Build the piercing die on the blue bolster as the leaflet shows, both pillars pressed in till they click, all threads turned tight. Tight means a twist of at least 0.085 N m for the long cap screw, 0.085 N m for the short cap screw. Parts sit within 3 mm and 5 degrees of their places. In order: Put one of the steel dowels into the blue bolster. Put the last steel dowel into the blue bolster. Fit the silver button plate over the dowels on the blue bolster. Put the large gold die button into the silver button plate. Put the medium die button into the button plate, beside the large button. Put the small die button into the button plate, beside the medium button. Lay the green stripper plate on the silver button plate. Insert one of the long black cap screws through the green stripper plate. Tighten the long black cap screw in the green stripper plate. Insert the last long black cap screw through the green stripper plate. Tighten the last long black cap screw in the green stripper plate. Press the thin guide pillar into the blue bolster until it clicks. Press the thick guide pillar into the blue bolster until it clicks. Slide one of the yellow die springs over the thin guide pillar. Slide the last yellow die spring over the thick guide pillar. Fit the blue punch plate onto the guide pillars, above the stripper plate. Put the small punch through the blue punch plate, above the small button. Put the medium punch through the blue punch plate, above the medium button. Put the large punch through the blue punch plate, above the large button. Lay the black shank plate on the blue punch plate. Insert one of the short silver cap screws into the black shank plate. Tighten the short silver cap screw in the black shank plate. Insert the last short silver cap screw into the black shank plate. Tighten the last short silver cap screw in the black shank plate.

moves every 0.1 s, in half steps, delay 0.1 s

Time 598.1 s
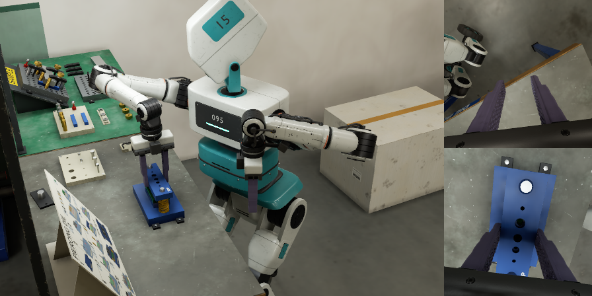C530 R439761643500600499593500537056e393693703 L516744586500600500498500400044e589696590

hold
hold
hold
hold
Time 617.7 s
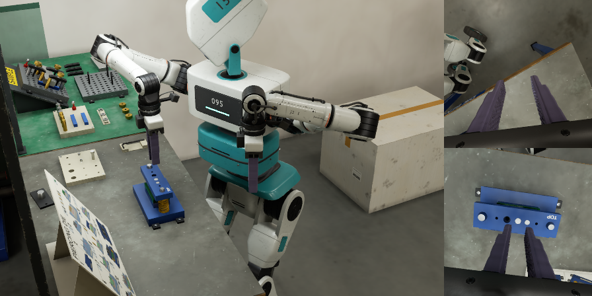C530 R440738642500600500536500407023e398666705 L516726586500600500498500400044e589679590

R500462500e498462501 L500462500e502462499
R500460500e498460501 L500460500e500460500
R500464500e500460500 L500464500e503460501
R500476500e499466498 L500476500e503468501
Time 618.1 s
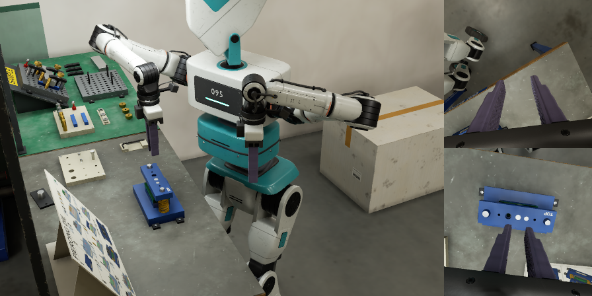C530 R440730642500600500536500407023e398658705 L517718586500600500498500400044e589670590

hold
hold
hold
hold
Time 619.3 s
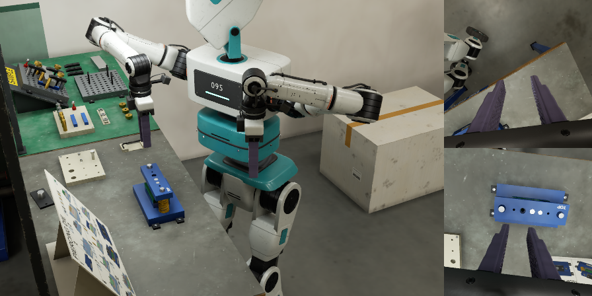C530 R431728651500600500532500405031e394656713 L517715586500600500498500400044e589666590

R430536574500512500500e475538594
R430534574503512501500e481544593
R428534573503512501500e488548593
R428536573501512502500e496550594
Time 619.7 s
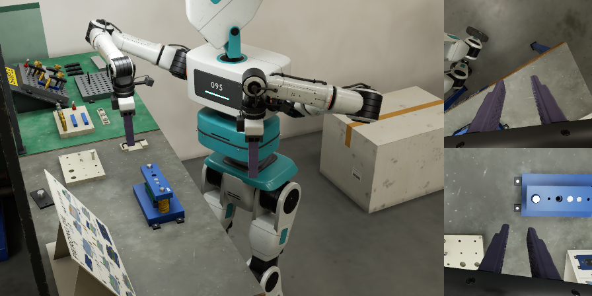C530 R416736667500600500523499403031e388664735 L517715586500600500498500400044e589666590

R428536573501512502500e503552594
R428534573501512502500e511556587
R430536574501512502500e518558584
R430536574501512502500e525556580
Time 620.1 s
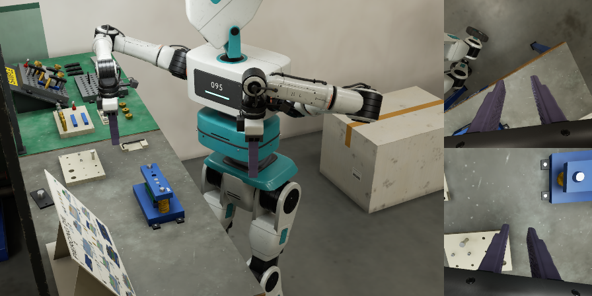C530 R400744683500600499514499401031e388676756 L516715586500600500498500400044e589666590

R427534574501512502500
R426534572501512502500
R427536571501512502500
R429542570503510501500
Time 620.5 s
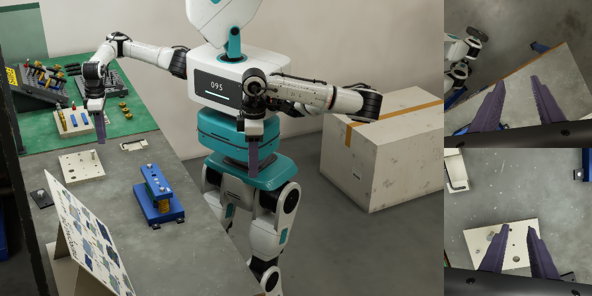C530 R384752699501600499505499400031e395689772 L517715586500600500498500400044e589666590

R436548565503510501500
R455548545501508502500
R475542524
R488524508
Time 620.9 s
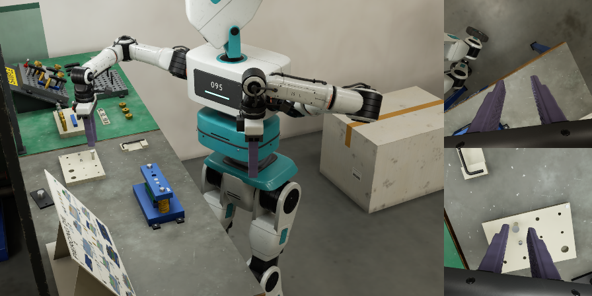C530 R373762711501600499499499400031e401695780 L516715586500600500498500400044e589666590

R497508502 L500500500
hold
hold
R499514498
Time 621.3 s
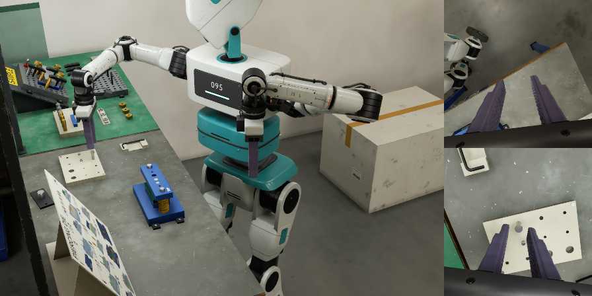C530 R372764712500600500499500400031e402696781 L516715586500600500498500400044e589666590

R498528497
R498532497
R499526498
R500516500
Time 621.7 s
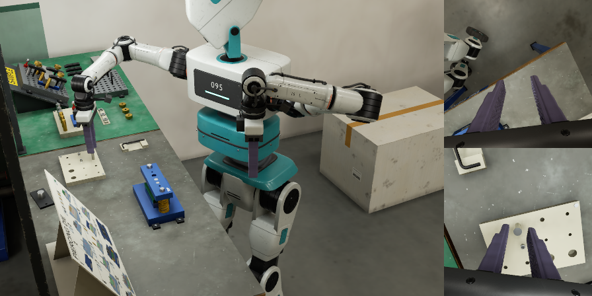C530 R372769711500600500499500400031e401695780 L516715586500600500498500400044e589666590

hold
hold
R500498500500502500469
hold
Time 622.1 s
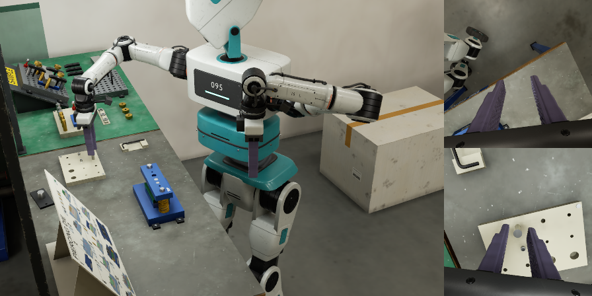C530 R372771711500600500499500400031e401695780 L516715586500600500498500400044e589666590

R500500500
hold
hold
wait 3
R500486500
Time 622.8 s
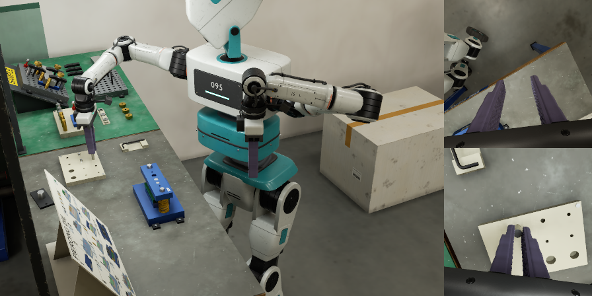C530 R372771711500600500498500400013e401695780 L516715586500600500498500400044e589666590

R500472500
R500462500
R503456498
R521454481
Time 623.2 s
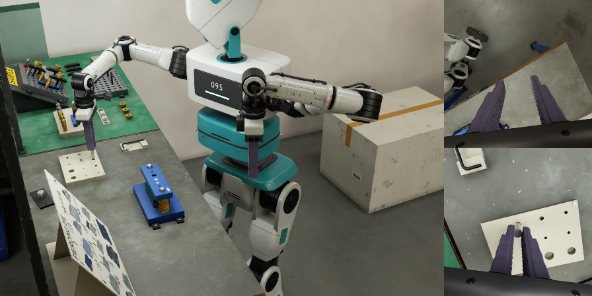C530 R372765711500600500498500400013e401695781 L516715586500600500498500400044e589666590

R539456461
R554464444
R563470436
R569474434
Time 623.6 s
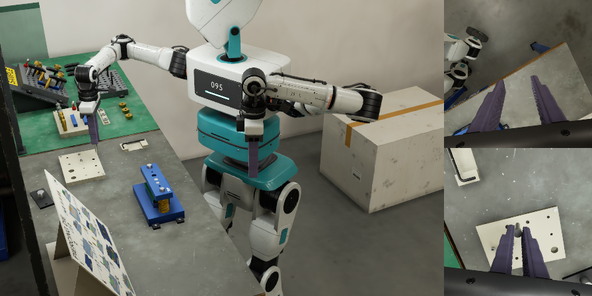C530 R379756704500600500498500400013e398692777 L517715586500600500498500400044e589666590

R571474433
R569472431e469456436
R569474431e472448427
R568474432
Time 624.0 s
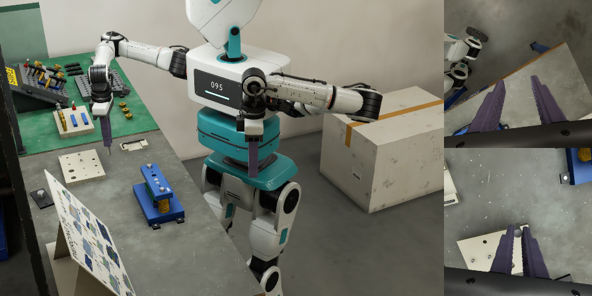C530 R394750689500600500498500400013e391684764 L516715586500600500498500400044e589666590

R569474434
R571472433
R569472431e494452410
R569474431e502452407
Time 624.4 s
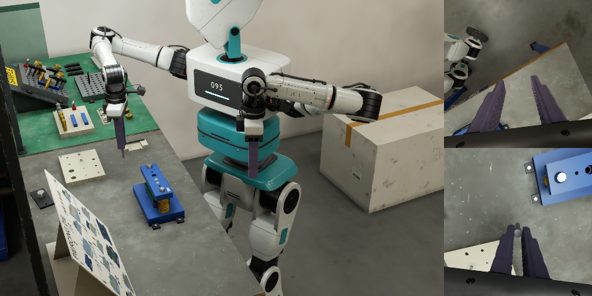C530 R410744675500600501498501400013e386674745 L516715586500600500498500400044e589666590

R568474432e509456407
R568474432
R568478432
R566498434
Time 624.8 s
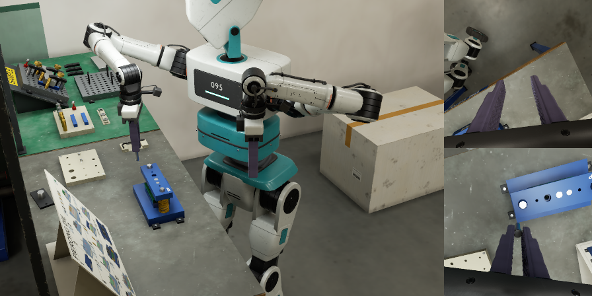C530 R425739660500600501498501400013e388664724 L516715586500600500498500400044e589666590

R559518441
R537532463e516500446
R516538484
R502524496
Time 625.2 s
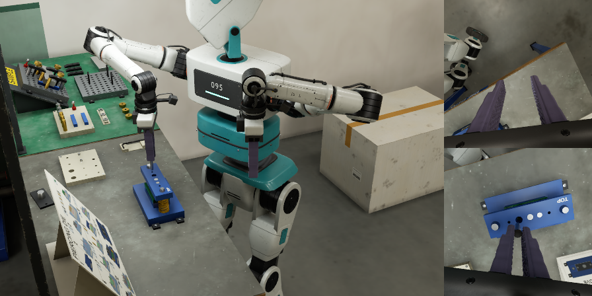C530 R437741648500600501498501400013e393662707 L517715586500600500498500400044e589666590

R500508500
hold
hold
R498504501
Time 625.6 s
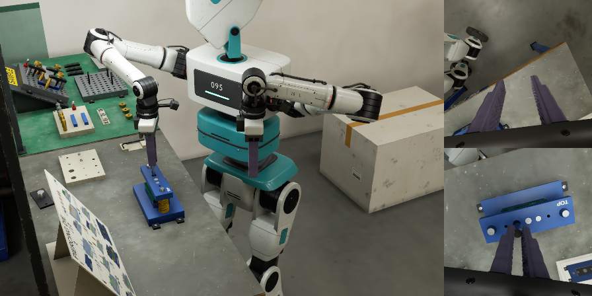C530 R438744647500600500498500400013e393663706 L517715586500600500498500400044e589666590

R499510503
R499512503
R501510502
R501510502
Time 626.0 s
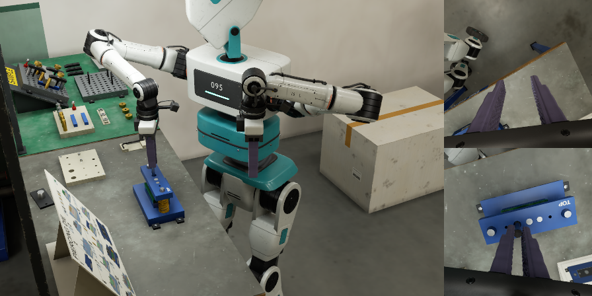C530 R437746648500600500498500400013e392663706 L516715586500600500498500400044e589666590

R501510502
hold
hold
hold
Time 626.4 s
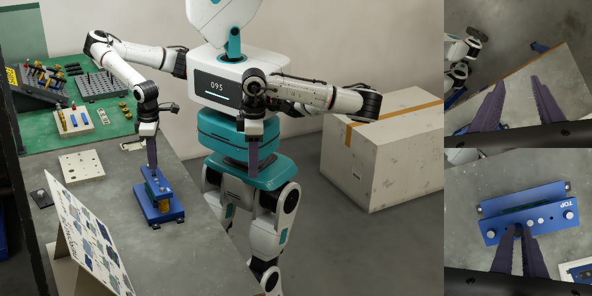C530 R438748648500600500498500400013e392664705 L516715586500600500498500400044e589666590

R500520500
R500538500
R500538500
R500528500
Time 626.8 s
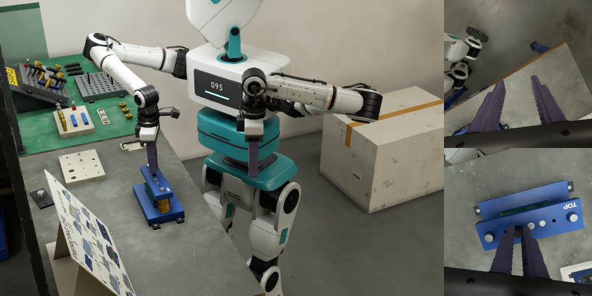C530 R438753648500600500498500400013e392666704 L516715586500600500498500400044e589666590

R500516500
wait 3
R500500500500500500512
hold
hold
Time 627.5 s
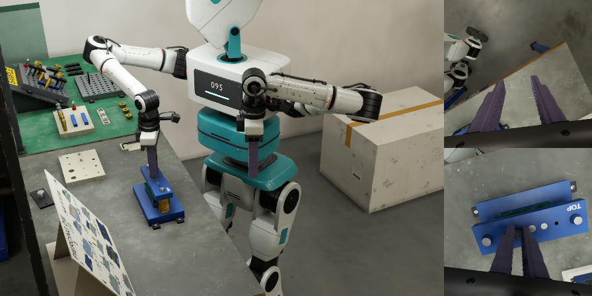C530 R438756648500600500498500400013e391668703 L516715586500600500498500400044e589666590

hold
hold
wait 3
R500496500
R496490501501500502523
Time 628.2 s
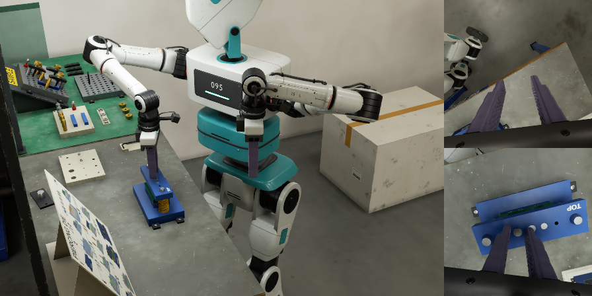C530 R438756648500600500498500400025e391668703 L516715586500600500498500400044e589666590

R478474500
R455464501500500500500
R427478503e484498552
R405500506e483510553
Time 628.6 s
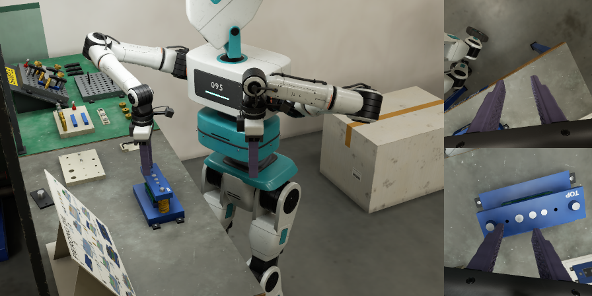C530 R431750648500600500498500400048e390667707 L517715586500600500498500400044e589666590

R395512506
R395516506
R398516506
R397514505
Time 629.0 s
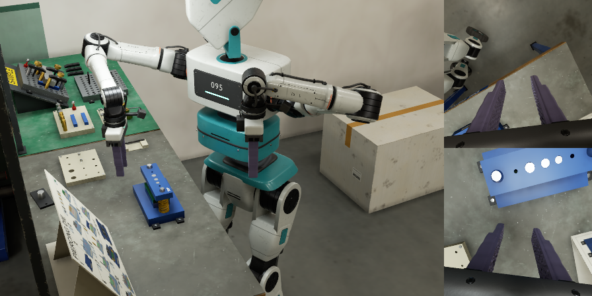C530 R408753649501600500498500400048e386671719 L516715586500600500498500400044e589666590

R395514506
R395516506e495512518
R395516506
R397514505
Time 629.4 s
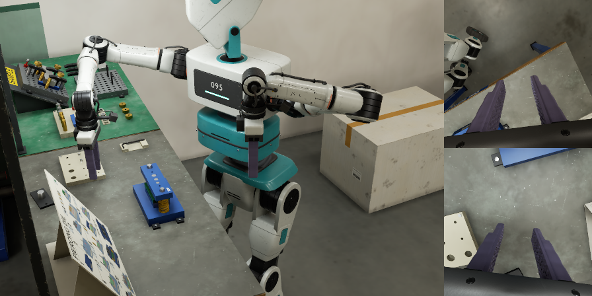C530 R385756651501600500498500400048e385675724 L516715586500600500498500400044e589666590

R397514505
R396514503
R396514503
R396516503
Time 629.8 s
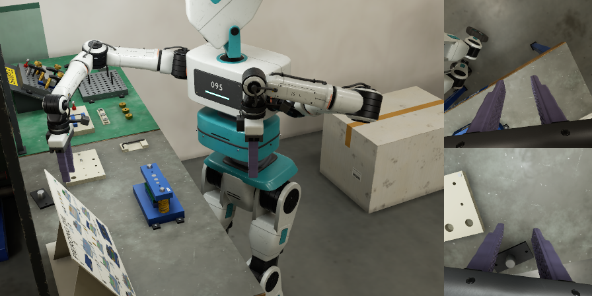C530 R363759652501600500498501400048e384679723 L516715586500600500498500400044e589666590

R399522504
R409530504
R435536500
R464536497
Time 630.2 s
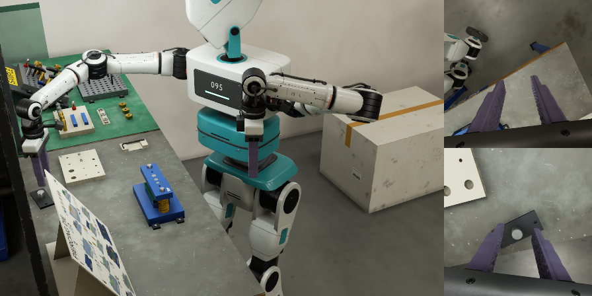C530 R342765653501600500498500400048e384685715 L516715586500600500498500400044e589666590

R486524497
R496508498
hold
hold
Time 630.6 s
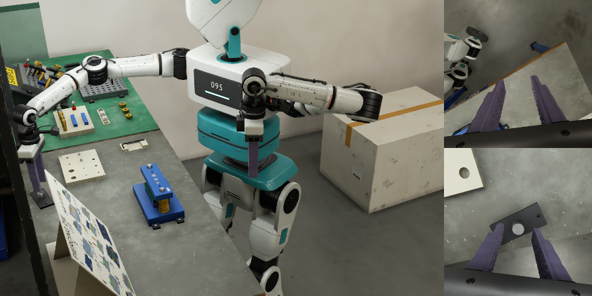C530 R339769653500600500498500400048e385689711 L516715586500600500498500400044e589666590

R497514499
R496528498
R496534498
R497534499
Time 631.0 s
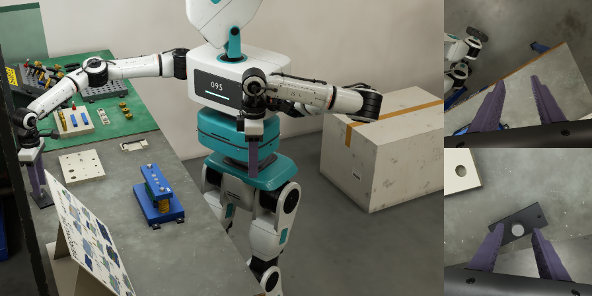C530 R339773653500600500498500400048e385690710 L516715586500600500498500400044e589666590

R500532500
R502528499
R499516498
hold
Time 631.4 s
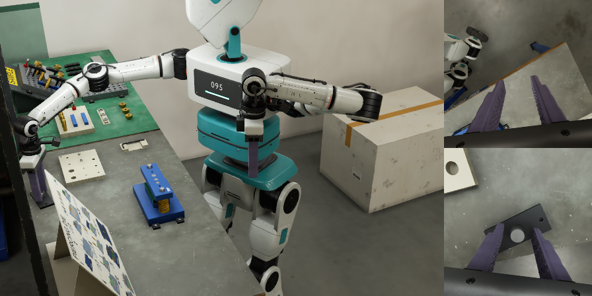C530 R338779653500600500498500400048e386694708 L516715586500600500498500400044e589666590

hold
R500498500500498500460
R500500500500500500460
R500500500500500500460
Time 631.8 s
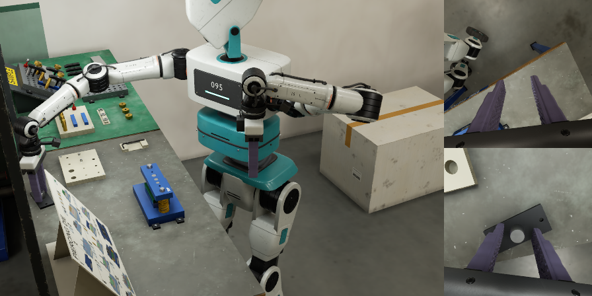C530 R338779653500600500499500400048e386694708 L516715586500600500498500400044e589666590

R500500500500500500460
R500500500498500501476
hold
R500500500500500500500
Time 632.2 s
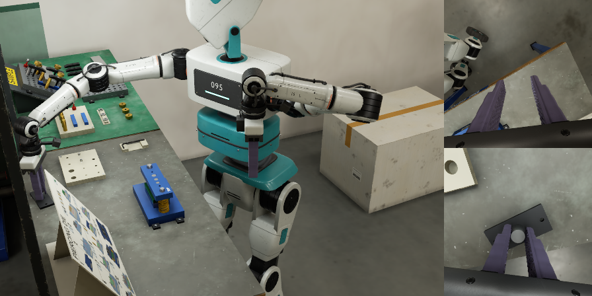C530 R338779653499600500498500400024e386694709 L516715586500600500498500400044e589666590

hold
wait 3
R500494500
R504486499
R525468498500502500500e495468521 Le500500500
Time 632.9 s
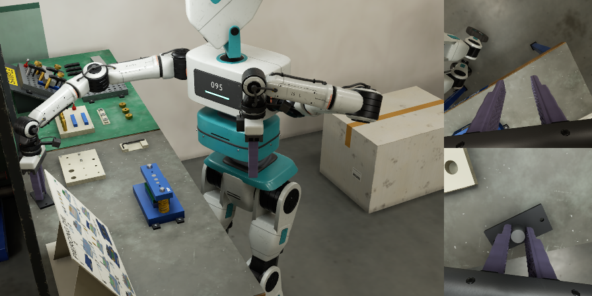C530 R338779653500600500498500400024e386694709 L516715586500600500498500400044e589666590

R550454495500504500500
R575450493500504500500
R591456492499504498500
R597462490499506498500
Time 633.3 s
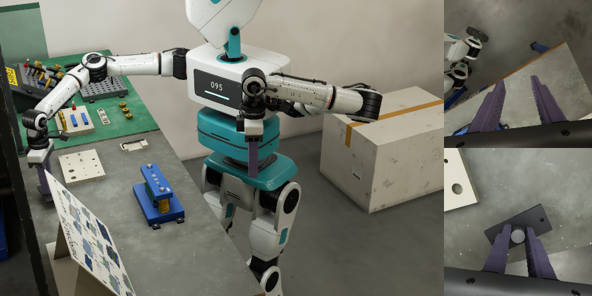C530 R348772652499600500496500400024e384686716 L516715586500600500498500400044e589666590

R597462490501506497500
R599462489501506497500
R599462489500506500500e504470507
R597462490500506500500e506470501
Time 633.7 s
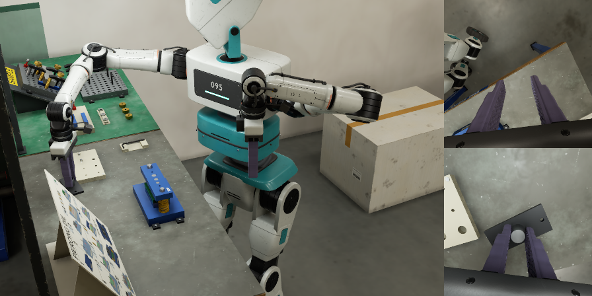C530 R369764650499600500492500400024e384680722 L516715586500600500498500400044e589666590

R597462490501506497500e506474494
R599462489501506497500e507474488
R599464489500506500500e509472484
R597464490500506500500e510474479
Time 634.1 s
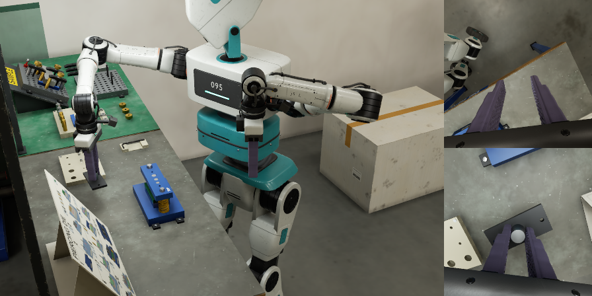C530 R390756648499600500487500401024e385674721 L516715586500600500498500400044e589666590

R597462490501506497500e513474472
R597462490501506497500e515472468
R598464492500506500500e519470463
R597464490500506500500e521468459
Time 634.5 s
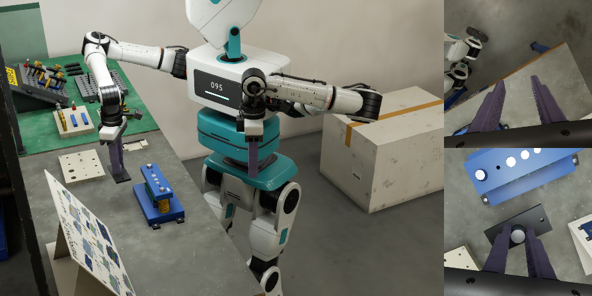C530 R412749645499600500483500402024e388668715 L516715586500600500498500400044e589666590

R597470490e525470454
R590496490499504498500e526482449
R579526492499506498500e521496449
R550540495e511510463
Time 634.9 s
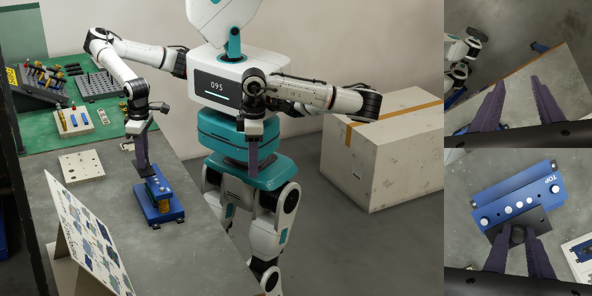C530 R432744643499600500479500402024e393662705 L517715586500600500498500400044e589666590

R521540498e503516479
R504524499e499512491
R500508500e499504498
Re501498502
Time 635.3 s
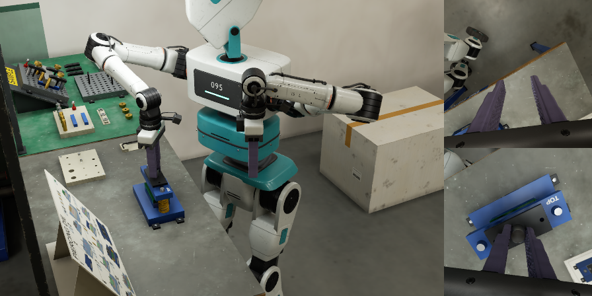C530 R439752643500600500477500403024e395664699 L516715586500600500498500400044e589666590

hold
hold
R501496502
R501498502
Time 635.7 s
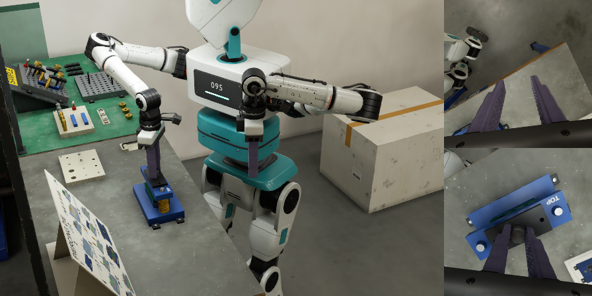C530 R439752643500600500477500403024e395664699 L516715586500600500498500400044e589666590

hold
hold
R498498501
R499500503
hold
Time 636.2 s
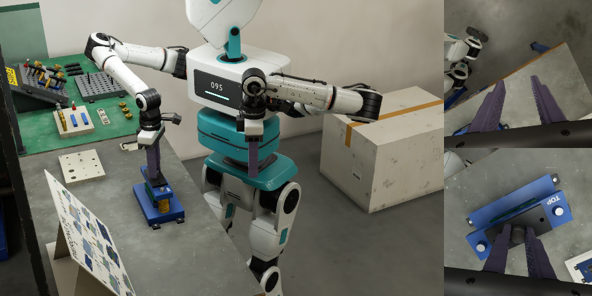C530 R439753643500600500477500403024e394664699 L516715586500600500498500400044e589666590

R500500500
hold
R500500500
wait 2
R500500500500500500510
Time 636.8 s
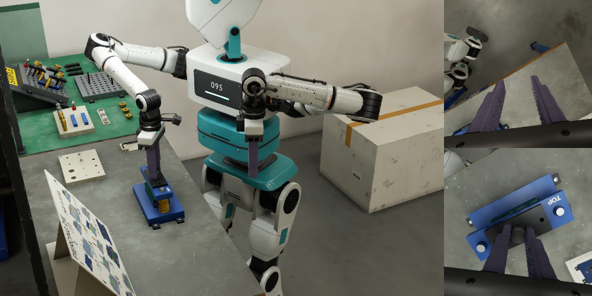C530 R439753643500600500477500403024e394665699 L516715586500600500498500400044e589666590

hold
hold
hold
hold
hold
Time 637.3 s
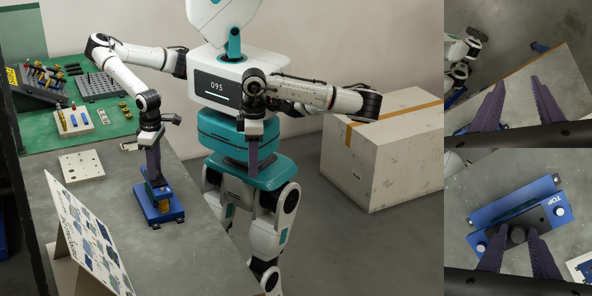C530 R439753643500600500477500403034e394665699 L516715586500600500498500400044e589666590

hold
hold
R500500500500500500466
hold
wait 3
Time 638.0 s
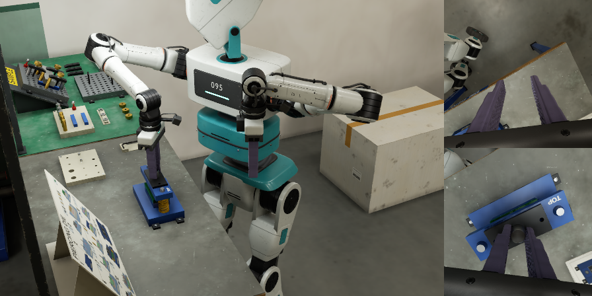C530 R439753643500600500477500403024e394665699 L516715586500600500498500400044e589666590

hold
hold
R502500499
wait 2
R502500499500502500500
hold
R502500499500500500500
hold
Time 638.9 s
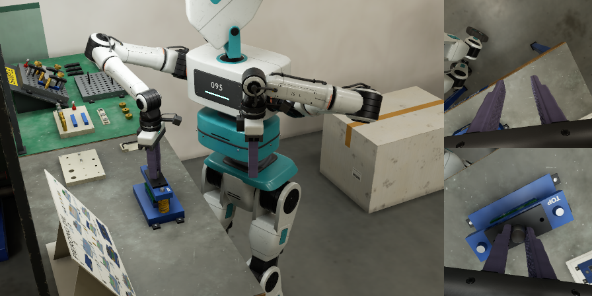C530 R439753643500600500476500403024e395665699 L516715586500600500498500400044e589666590

hold
R500500500500500500510
hold
hold
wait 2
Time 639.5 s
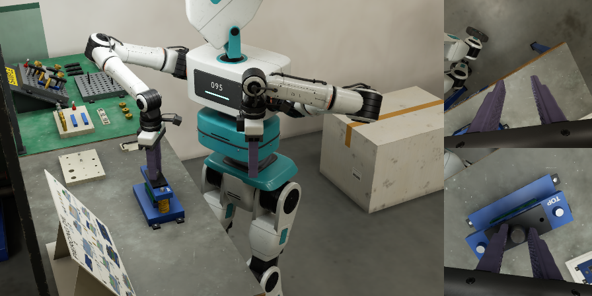C530 R440753643500600500477500403034e395665699 L516715586500600500498500400044e589666590

hold
R500478500
R497456502500500500492
R481444515500506500500
R461448531500514500500
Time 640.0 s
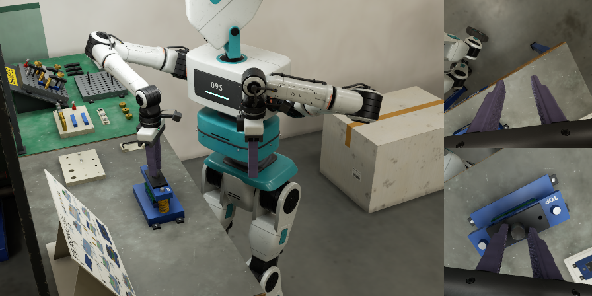C530 R439748643500600500477500403034e395663701 L516715586500600500498500400044e589666590

R439474549500522500500
R424504563502528499500e472510591
R419522569502528499500
R418526568501528502500
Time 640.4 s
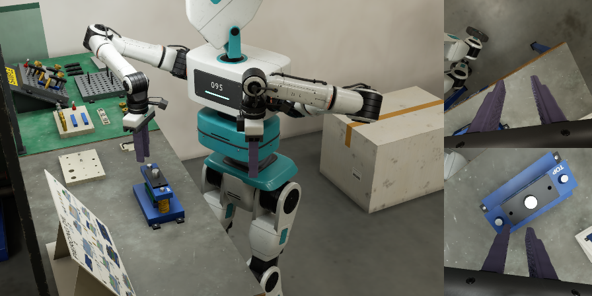C530 R427743653500600500462500408026e390662717 L516715586500600500498500400044e589666590

R418528568501528502500
R418526568501530502500
R418526568501530502500e500538589
R418526568501528502500e508534586
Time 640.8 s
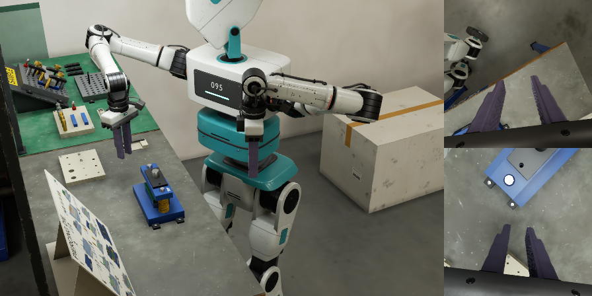C530 R409748668500600499443500418026e386671739 L516715586500600500498500400044e589666590

R418526568501528502500
R418526568501528502500
R418526568503528501500
R417528566503530501500
